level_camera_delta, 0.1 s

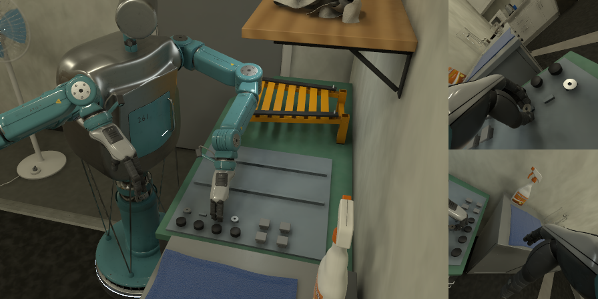R -238 590 741, 0 100 0, 69 0 -73, 96, tips 15 -12 123, 21 106 124, 4 106 125. L -23 824 860, 0 100 0, 9 0 100, 15, tips 15 -30 124, 24 -60 125, 6 -61 125. Base. Camera 852, 0 57 82, 100 1 0

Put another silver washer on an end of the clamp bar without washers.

R500500500i500500500 L504472505500498500485t501494499i499502500m500503499 B500500500
